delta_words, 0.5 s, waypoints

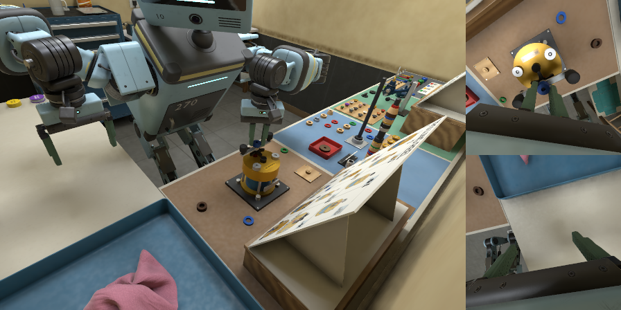R -320 367 475, 0 100 0, -75 0 -66, 110. L 97 412 612, 0 100 0, -100 0 0, 23. Base. Camera 577, 4 61 79, 100 -6 0

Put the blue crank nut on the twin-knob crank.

R up 1 tipaway 0 L right 0 cw 18 close 10 B499500500
